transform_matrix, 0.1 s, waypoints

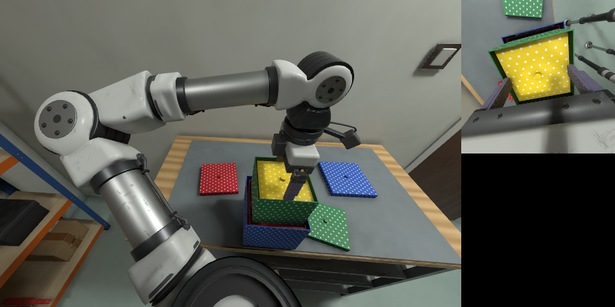R 513 -104 273, 0 1 -100, -100 -1 0, 107. Base. Camera 252 6 586, 72 6 -69, 8 -100 0
matrix: 0.011 -1.000 0.002 0.513 -1.000 -0.011 0.007 -0.104 -0.007 -0.002 -1.000 0.273; gripper: 0.107
base: 0.000 0.000 0.000

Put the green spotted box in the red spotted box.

matrix: 0.010 -1.000 -0.005 0.512 -1.000 -0.010 0.005 -0.104 -0.005 0.005 -1.000 0.217; gripper: 0.110
base: 0.000 0.001 0.000
